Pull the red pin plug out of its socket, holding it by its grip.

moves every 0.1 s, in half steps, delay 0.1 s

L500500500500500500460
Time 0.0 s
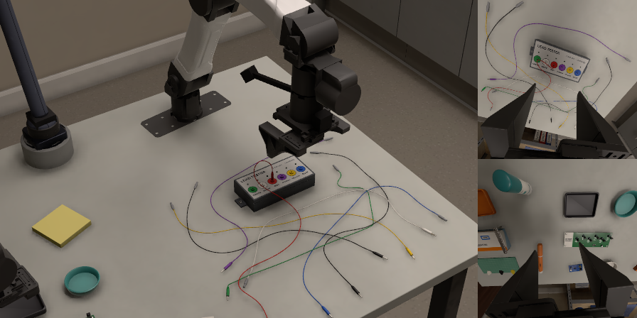C539 R403728440499600502579500561075 L520727530499600501579501561075

L499502501500494500460
L496502502500484500468
L494508503500472500500
L496512504499462499500
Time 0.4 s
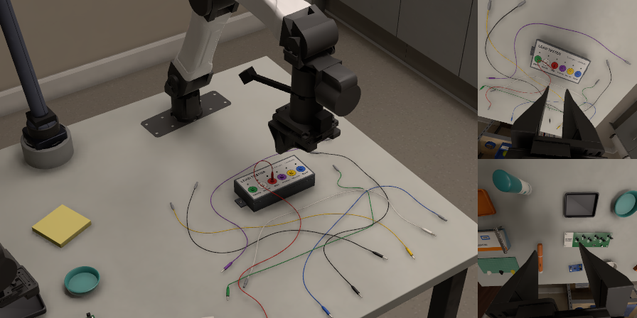C539 R403728440499600502579500561075 L520727530498600501574501567030

L496514504499454499500
L497516503499452499500
L496518502500452497500
L496518502499450499500
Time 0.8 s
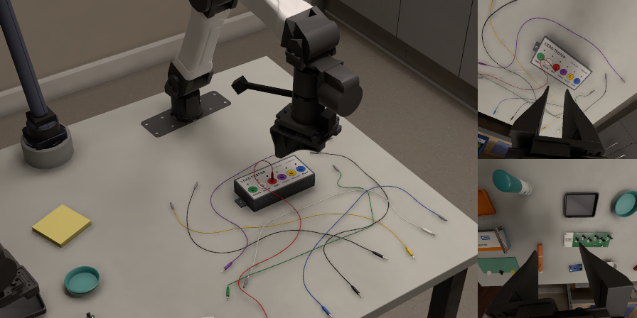C539 R403728440499600502579500561075 L519730531499600501554500584030

L496518502499450499500
L499518501499450499500
L499520501500452500500
L497518503500454500500
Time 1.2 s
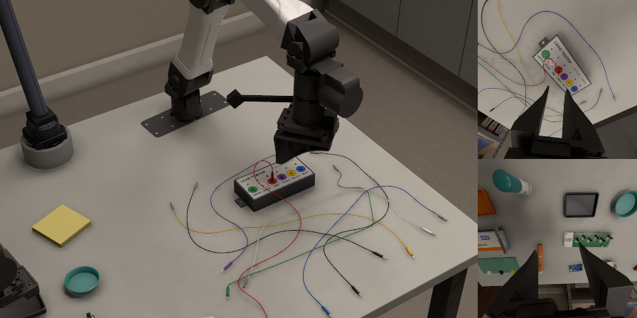C539 R403728440499600502579500561075 L519734531499600500527500596030

L497516503501462499500
L499510501500472497500
L501506501499482499500
L501502501499490499500
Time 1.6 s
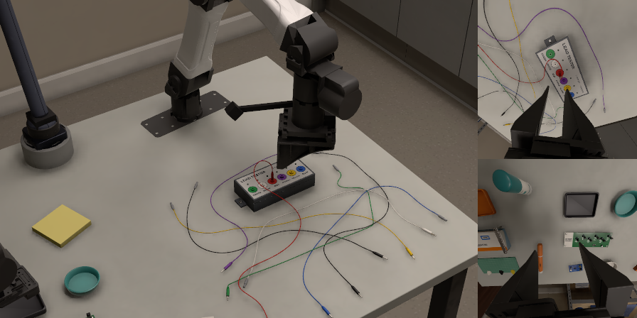C539 R403728440499600502579500561075 L518736531500600500509500600030

hold
hold
L497506503
L492516500
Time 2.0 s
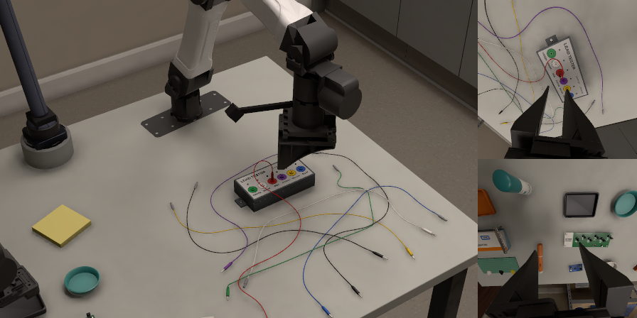C539 R403728440499600502579500561075 L518737531500600500508500600030

L487528502501502499500
L483536500
L480536500500504497500
L482532502500504497500
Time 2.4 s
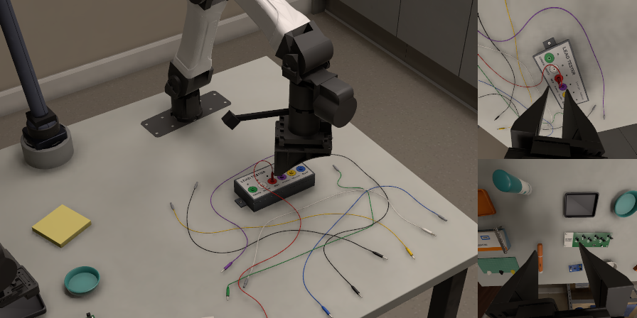C539 R403728440499600502579500561075 L515742531500600501509499600030

L486524500
L489516500500502497500
hold
hold
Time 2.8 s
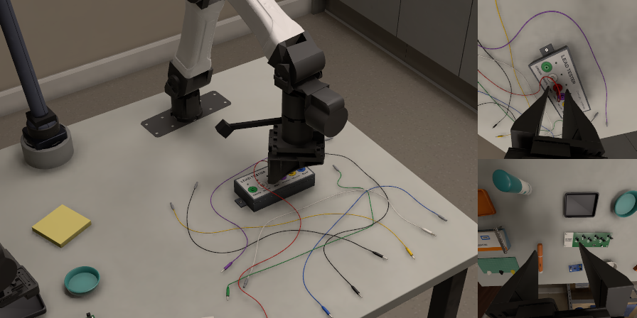C539 R403728440499600502579500561075 L513746532501600501511499599030

hold
L499500499500500497470
hold
L500500500
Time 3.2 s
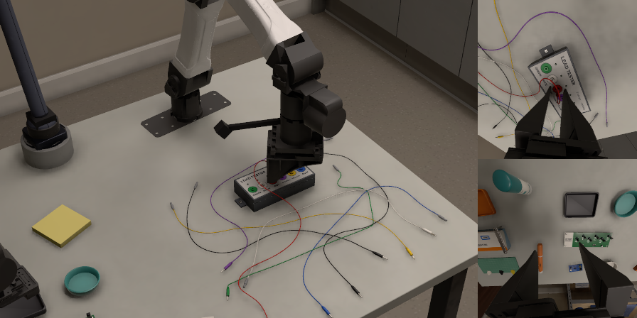C539 R403728440499600502579500561075 L513746532502600501511498599004

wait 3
L501494499
L501488499
L499480499
L500470500
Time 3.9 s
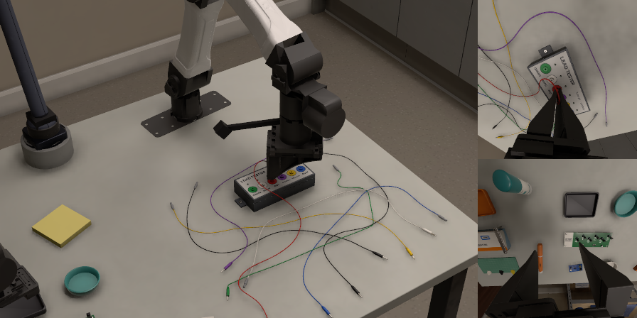C539 R403728440499600502579500561075 L513746532502600502511498599003

L503460500
L501452499
L500452497
L499464499499500499500
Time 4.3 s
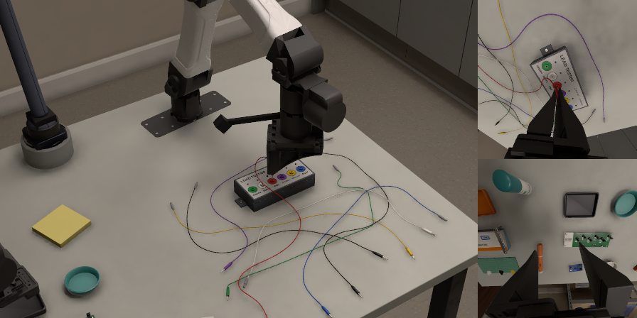C539 R403728440499600502579500561075 L513739531503600500511499599003

L500482503
hold
hold
hold
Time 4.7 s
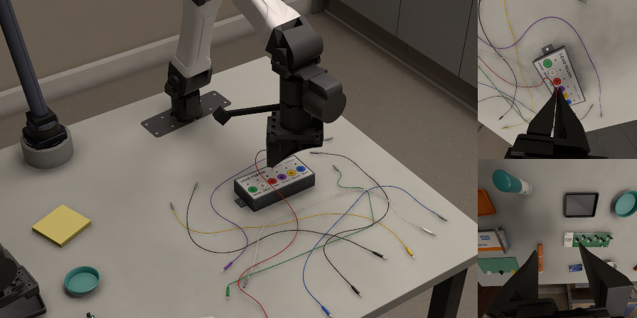C539 R403728440499600502579500561075 L513738532502600501511498599003

L488494486497500492500
L475494471497500483500
L458494454497500472500
L448500445498500465500
L443512441498500462500
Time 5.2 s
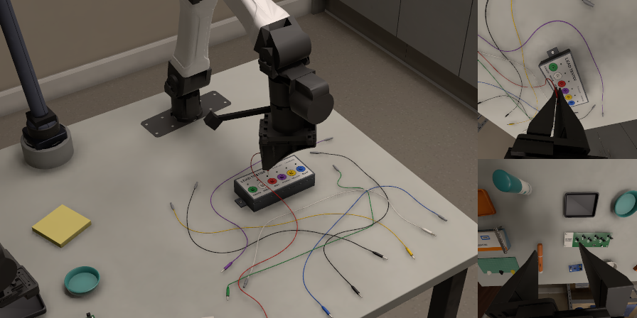C539 R403728440499600502579500561075 L508738525516599500511499599003

L445524442498500459500
L452540452498500459500
L464552463496500460500
L477560478498500468500
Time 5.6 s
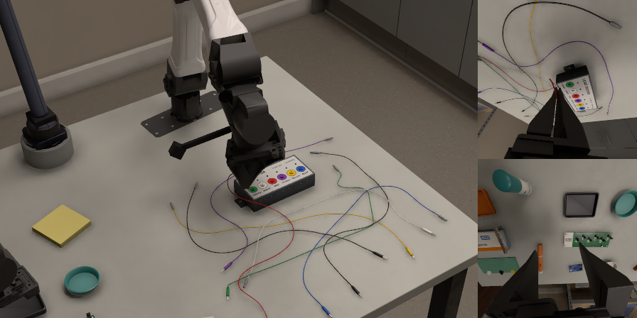C539 R403728440499600502579500561075 L500742517536593498510498599003

L484558490498500473500
L491546497500500480500
L497534500500500486500
L500522500500500492500
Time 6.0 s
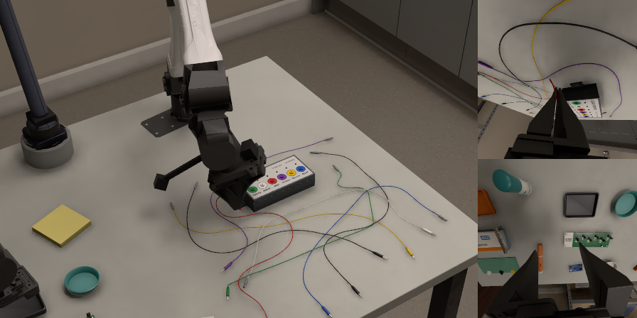C539 R403728440499600502579500561075 L498751515549587497510498600003

hold
L499506501
hold
L499506501501500499522
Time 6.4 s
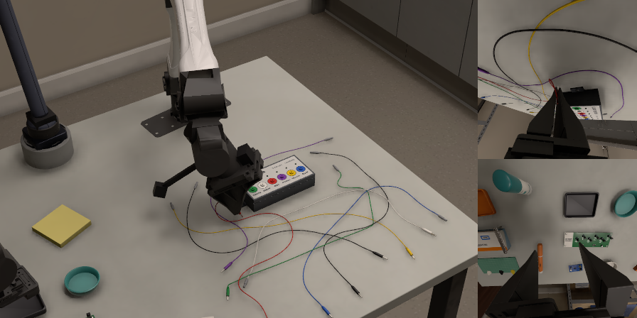C539 R403728440499600502579500561075 L498752515551586497510498600003

hold
hold
hold
L500502503
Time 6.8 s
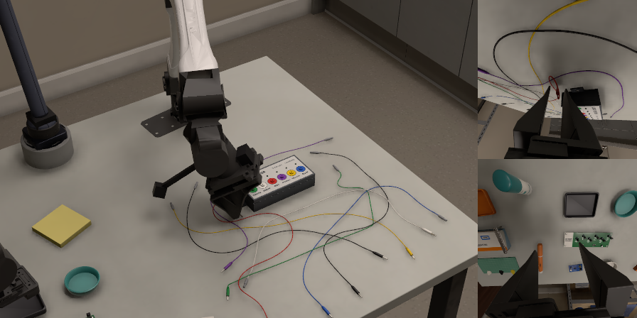C539 R403728440499600502579500561075 L498752515552586497510498599025

L503488503502500504500
L504470501502500510500
L508440497502500518500
L517412494499498524500
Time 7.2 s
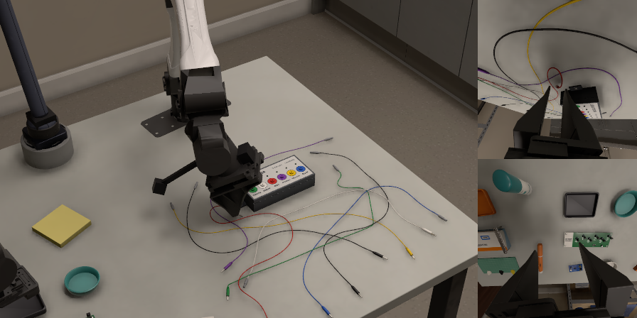C539 R403728440499600502579500561075 L498748515547588499510496599025

L518394492501498528500
L515394495501498528500
L510410498502500524500
L507434501502500518500
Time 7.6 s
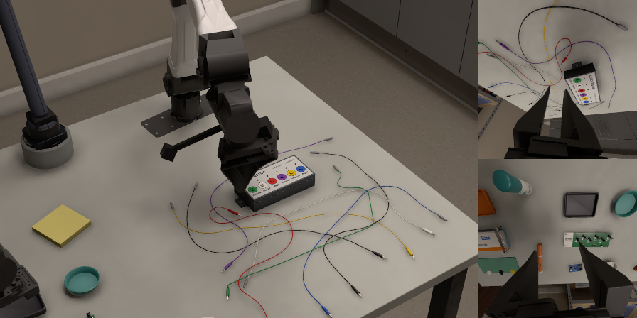C539 R403728440499600502579500561075 L501731514533594499510498600025

L503464503503500511500
L501484501
hold
hold
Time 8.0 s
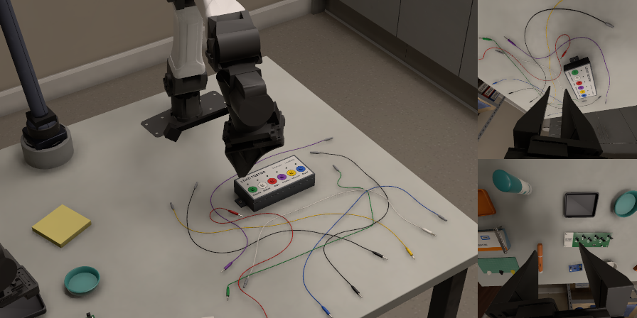C539 R403728440499600502579500561075 L501727514529596500510497599025

hold
hold
hold
hold
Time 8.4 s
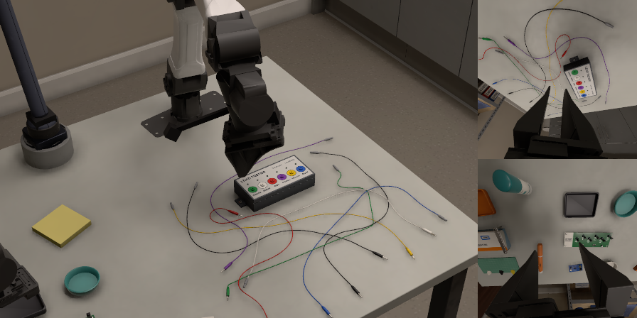C539 R403728440499600502579500561075 L501727514529596500510497599025

hold
hold
hold
hold
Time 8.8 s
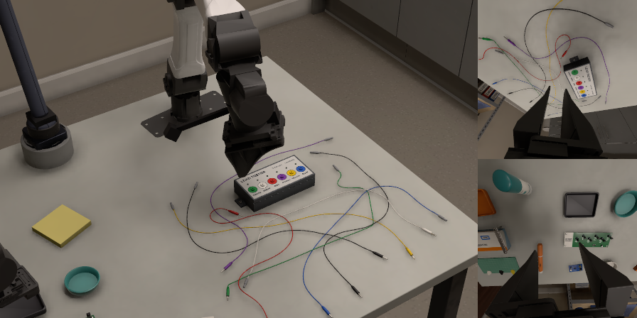C539 R403728440499600502579500561075 L501727514529596500510497599025

hold
hold
hold
hold
